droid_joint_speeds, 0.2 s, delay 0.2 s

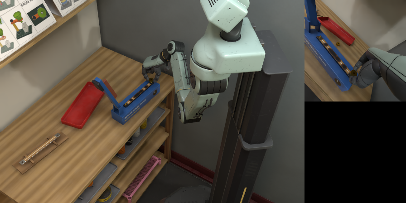R joints 87 19 96 31 -94 -51, 224 -535 99, 0 0 -100, 89 -47 0, 10, tips 20 36 148, 21 76 150, 8 53 78, -13 50 70. Torso joints 690. Base. Camera 405 981 1531, -8 -68 -73, -99 12 0

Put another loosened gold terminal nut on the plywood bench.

[-0.18, 0.18, -0.18, -0.13, 0.14, 0.24, 1.00, 0.003, -0.011, 0.001, -0.002, 0.006, 0.001, 0.000, 0.000, 0.000, 0.000, 0.000, 0.000, 0.000, 0.000, 0.000, 0.00]
